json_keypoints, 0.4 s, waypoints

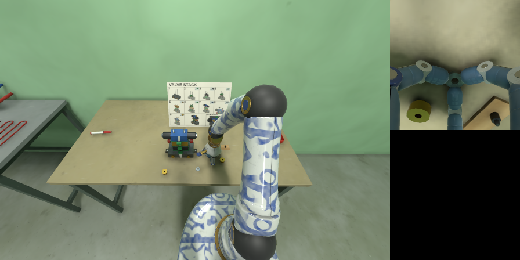R 449 54 -1, 1 0 -100, 100 -1 1, 17, tips 0 -17 132, 14 8 133, -14 8 133. Base. Head 0 48. Camera 19 151 731, 67 0 -74, 0 -100 0
{"arm": {"points": [448.1, 53.2, 119.3, 430.9, 53.8, -0.9, 467.9, 53.3, -0.4], "thumb": [0.0, -17.1, 132.3], "index": [14.2, 8.0, 132.7], "middle": [-14.0, 8.0, 132.6]}, "base": [0.0, 0.0, 0.000], "head": [0.001, 0.839]}

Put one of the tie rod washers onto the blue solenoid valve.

{"arm": {"points": [448.4, 53.2, 120.7, 439.2, 53.7, 0.6, 460.2, 53.5, 0.9], "thumb": [0.0, -15.0, 130.5], "index": [10.1, 5.9, 129.8], "middle": [-9.8, 5.9, 129.7]}, "base": [0.0, 0.1, 0.000]}
